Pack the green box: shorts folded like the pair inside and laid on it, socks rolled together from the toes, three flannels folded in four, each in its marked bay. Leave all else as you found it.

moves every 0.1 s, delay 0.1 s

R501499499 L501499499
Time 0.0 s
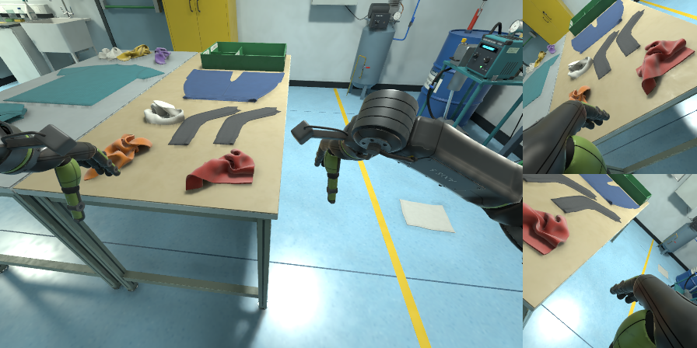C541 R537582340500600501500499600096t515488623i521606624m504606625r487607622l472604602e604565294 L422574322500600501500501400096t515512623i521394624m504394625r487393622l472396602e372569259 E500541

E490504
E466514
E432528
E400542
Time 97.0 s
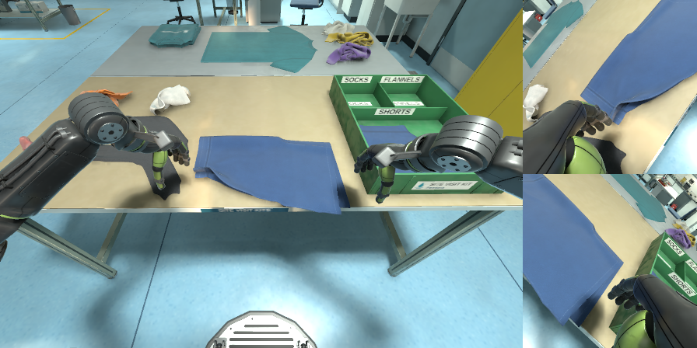C550 R565602330501600495483505598080t515499625i521595626m504594625r487594622l473593608e629560261 L445604340495599487466486407080t515501625i521406625m504406625r487405622l472406607e386581277 E500550

L511512523499493500500
L514515529498492501500e522505523
R500499500 L513514529498491501500
L513513528498491501500
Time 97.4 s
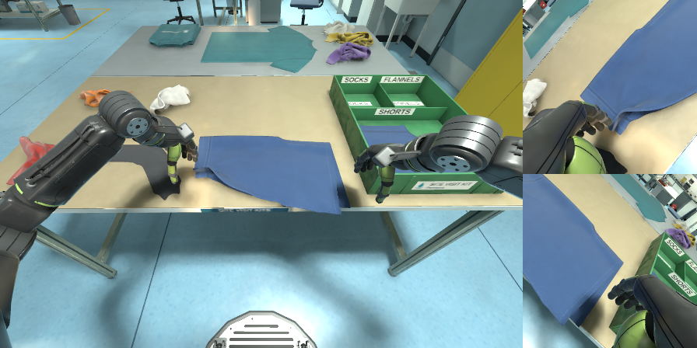C550 R565602330501600495483505598080t515499625i521595626m504594625r487594622l473593608e629560261 L450609350496599483475483405080t515501625i521406625m504406625r487405622l472406607e392583283 E500550

L513514527499491501500
L513514527499491501500
L512513526499492500500
L507515517499495500500
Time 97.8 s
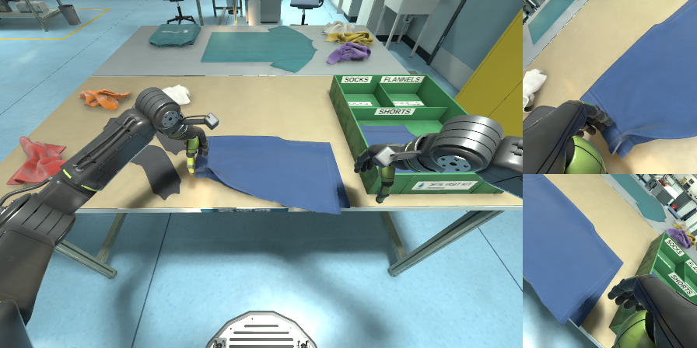C550 R565602330501600495483505598080t515499625i521595626m504594625r487594622l473593608e629560261 L456615362497598480488479403080t515501625i521406625m504406625r487405622l472406607e403585292 E500550

L502516508
L499517503
L498517502
L499517502
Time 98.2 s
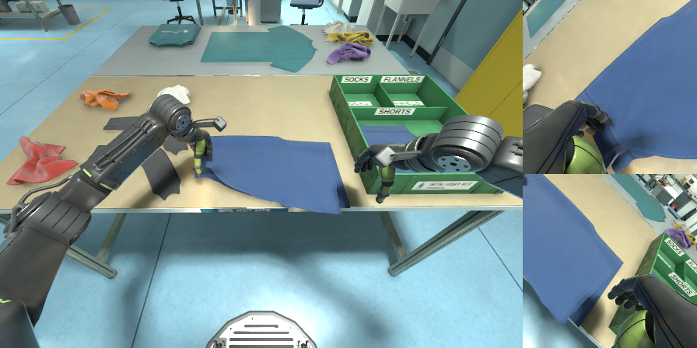C550 R565602330501600495483505598080t515499625i521595626m504594625r487594622l473593608e629560261 L457623366498598479491479403080t515501625i521406625m504406625r487405622l472406607e408587294 E500550

L500515501
L500508495
L500503488
L499499485
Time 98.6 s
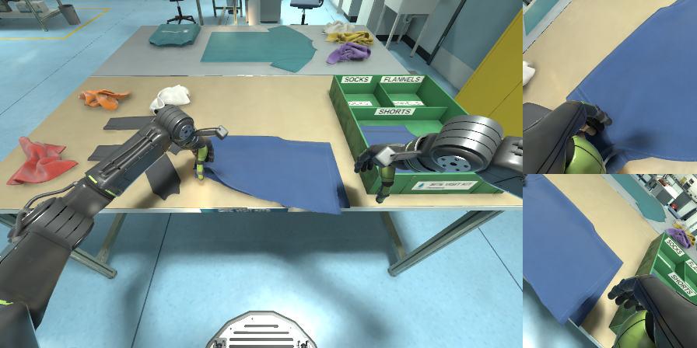C550 R565602330501600495483505598080t515499625i521595626m504594625r487594622l473593608e629560260 L457628366498598479491479403080t515501625i521406625m504406625r487405622l472406607e408590293 E500550

L499499484
L499499484
L500499484
L500499484
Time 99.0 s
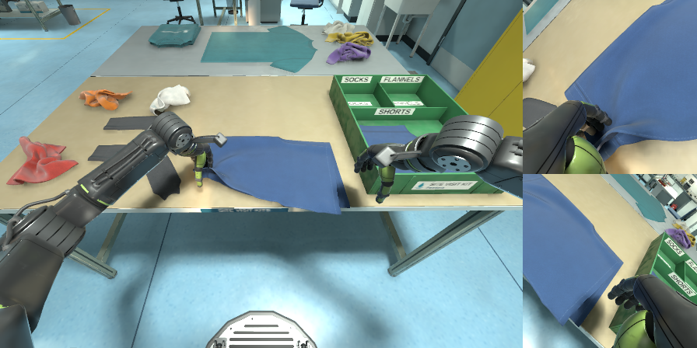C550 R565602330501600495483505598080t515499625i521595626m504594625r487594622l473593608e629560261 L457628359498598479491479403080t515501625i521406625m504405625r487405622l472406607e405591290 E500550

L500500484
L500500485
L500500484
L500499484500500500500
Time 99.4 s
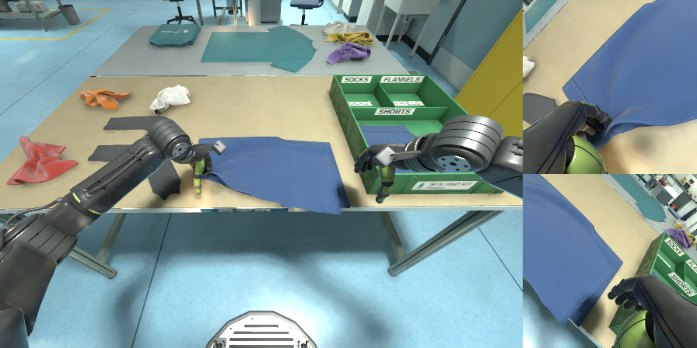C550 R565602330501600495483505598080t515499625i521595626m504594625r487594622l473593608e629560261 L457628353498598479491479403080t515501625i521406625m504405625r487405622l472406607e402592286 E500550

L500499484
L499500484
L499498485500501500500
L495487489502503499500m500501500e489492495
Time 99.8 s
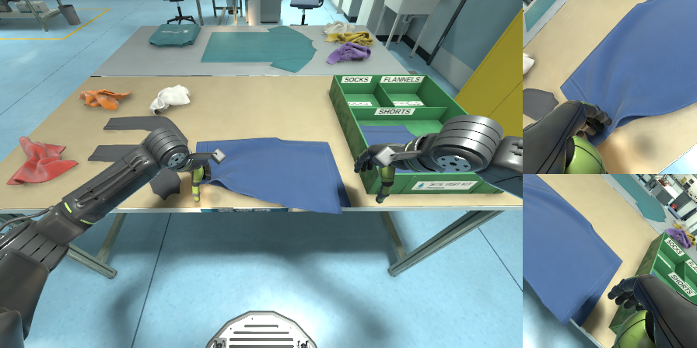C550 R565602330501600495483505598080t515499625i521595626m504594625r487594622l473593608e629560261 L457628346498598480491480402080t515501625i521406625m504405625r487405622l472406607e399593283 E500550

L491475493503506499500
L489469495504508499500
L489469495504508499500
L489469495504508499500
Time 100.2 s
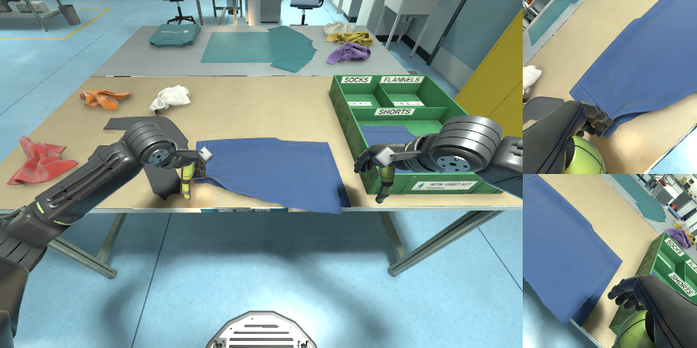C550 R565602330501600495483505598080t515499625i521595626m504594625r487594622l473593608e629560261 L454620343497599484484484403080t515501625i521406625m504406625r487405622l472406607e393589281 E500550

L490471495504507499500
L493481497503504499500
hold
hold
